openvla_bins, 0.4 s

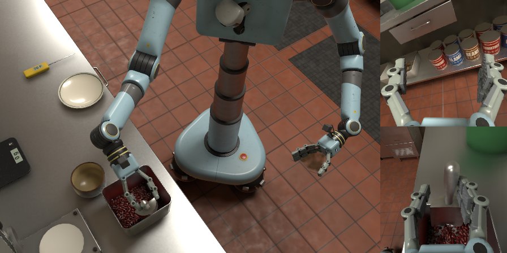R -122 218 1154, 54 84 -2, -82 52 -25, 45. L 421 145 1466, -77 61 -18, -50 -41 76, 104. Camera 2168, 1 -54 -84

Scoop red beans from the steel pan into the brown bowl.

128 128 128 128 128 128 13 128 128 128 128 128 128 255
